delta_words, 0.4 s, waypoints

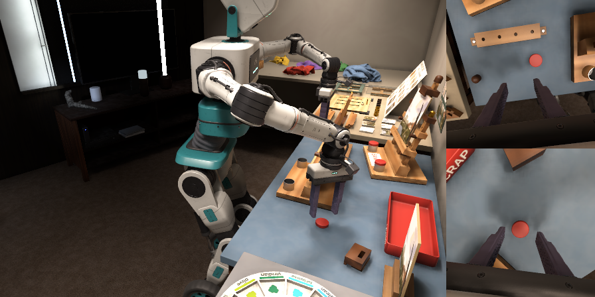R 314 623 840, 0 100 -1, -97 -1 -22, 64. L 449 532 1378, -1 100 0, -45 -1 -89, 54. Base. Camera 669, 0 43 90, 100 1 0

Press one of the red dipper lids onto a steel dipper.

R right 1 down 11 L tipaway 0
